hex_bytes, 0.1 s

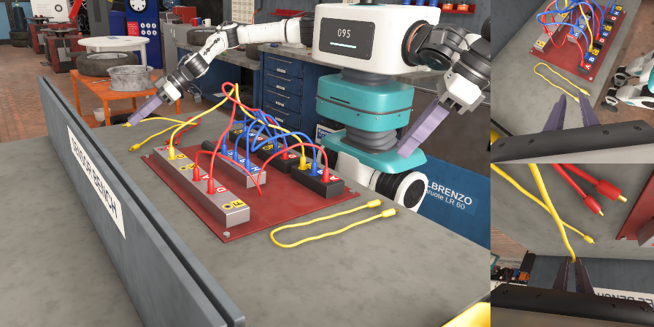R -343 380 1179, -76 61 -24, 30 -1 -95, 13. L 321 291 740, -45 88 18, 37 0 93, 30. Base. Camera 1342, 0 41 91, 100 -1 0

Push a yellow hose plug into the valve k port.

80B7F97719008818DBFFF800800800800800800C3C800800800
